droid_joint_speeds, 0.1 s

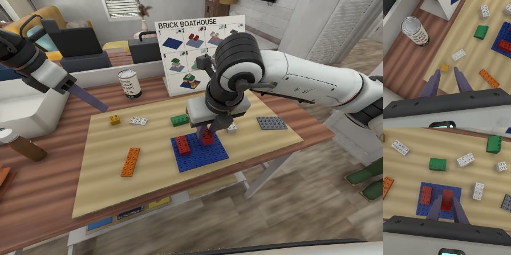R joints 84 30 -73 121 -105 100 74, 422 -71 69, 30 6 -95, 23 -97 0, 30. L joints 92 61 -76 100 -86 83 0, 527 265 118, 29 -26 -92, -65 -76 1, 44. Torso joints 369. Base. Camera 148 -6 407, 66 -5 -75, -8 -100 0

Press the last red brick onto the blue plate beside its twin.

[-0.12, -0.02, -0.12, 0.00, -0.18, -0.09, 0.03, 1.00, 0.00, 0.00, 0.00, 0.00, 0.00, 0.00, 0.00, 0.65, 0.000, 0.000, 0.000, 0.00]
